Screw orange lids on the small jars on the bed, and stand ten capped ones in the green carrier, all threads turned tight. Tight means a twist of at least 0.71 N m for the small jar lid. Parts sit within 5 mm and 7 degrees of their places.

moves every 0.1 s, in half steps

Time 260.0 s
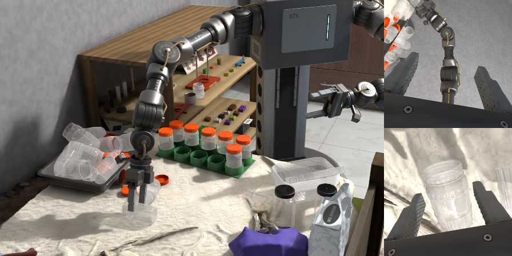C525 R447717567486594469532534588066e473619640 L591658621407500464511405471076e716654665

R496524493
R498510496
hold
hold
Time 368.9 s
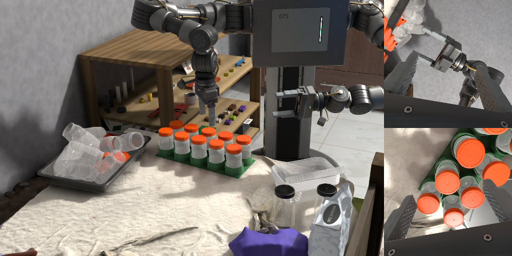C525 R506675640501600502469498595090e458585669 L564658627401500489503405470075e696654638

hold
hold
hold
hold
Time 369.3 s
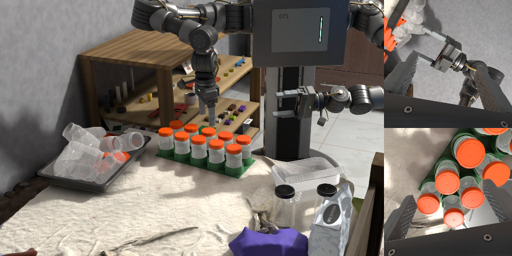C525 R506675640501600502469498595090e458585669 L564658627401500489503405470075e696654638

done
